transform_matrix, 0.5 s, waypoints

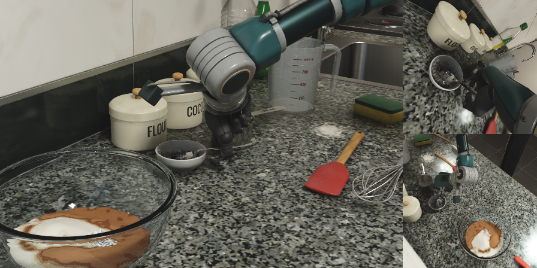R 521 -508 29, -25 -6 -97, -13 -99 10, 7, tips 18 31 106, 18 63 108, 6 43 74, -10 40 66, -22 39 60. Camera 747 263 391, -21 -90 -38, -98 22 2
matrix: 0.959 -0.128 -0.251 0.521 -0.148 -0.987 -0.061 -0.508 -0.240 0.095 -0.966 0.029; gripper: 0.007; thumb: 0.018 0.031 0.106; index: 0.018 0.063 0.108; middle: 0.006 0.043 0.074; ring: -0.010 0.040 0.066; little: -0.022 0.039 0.060

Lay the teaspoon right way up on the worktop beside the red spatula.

matrix: 0.963 -0.122 -0.239 0.520 -0.117 -0.993 0.035 -0.511 -0.242 -0.005 -0.970 0.026; middle: 0.006 0.044 0.074; little: -0.021 0.039 0.060
